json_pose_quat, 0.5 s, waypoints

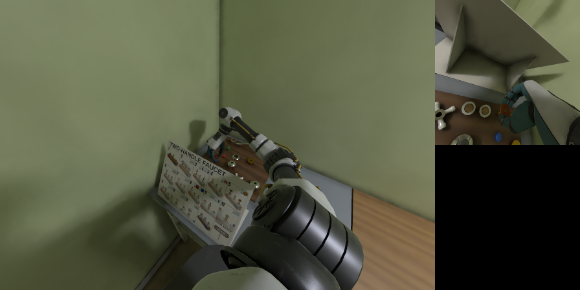R 409 -460 126, -1 0 -100, 22 97 0, 20, tips 15 29 124, 24 65 125, 6 65 125, -11 43 56, -22 41 50. Base. Head -48 42. Camera 53 -73 689, 49 -55 -68, -74 -67 0
{"arm": {"position": [0.409, -0.460, 0.126], "rotation": [0.004, -0.112, -0.994, 0.001], "gripper": 0.020, "thumb": [0.015, 0.029, 0.124], "index": [0.024, 0.065, 0.125], "middle": [0.006, 0.065, 0.125], "ring": [-0.011, 0.043, 0.056], "little": [-0.022, 0.041, 0.050]}, "base": [0.000, 0.000, 0.000], "head": [-0.837, 0.733]}

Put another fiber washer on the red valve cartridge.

{"arm": {"position": [0.404, -0.458, 0.128], "rotation": [-0.002, -0.112, -0.994, 0.001], "gripper": 0.006, "thumb": [0.015, 0.037, 0.122], "index": [0.023, 0.061, 0.125], "middle": [0.006, 0.060, 0.124], "little": [-0.022, 0.041, 0.051]}, "base": [-0.015, 0.022, -0.138], "head": [-0.835, 0.733]}
